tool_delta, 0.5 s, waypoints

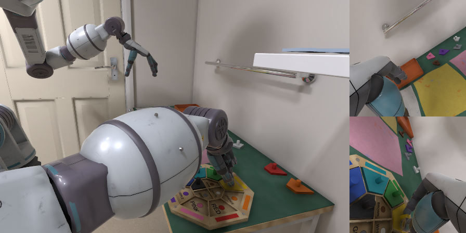R 177 351 501, 42 91 -6, 31 -8 95, 0, tips 22 42 153, 25 70 155, 9 56 79. L -172 113 1042, 0 100 0, -96 0 -29, 119, tips 21 14 152, 30 -130 154, 6 -130 154. Base. Camera 1128, 1 31 95, 100 -3 0

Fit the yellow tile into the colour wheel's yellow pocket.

R500500500500500500514t500490501i498512500m500499505 L500500499 B500500500
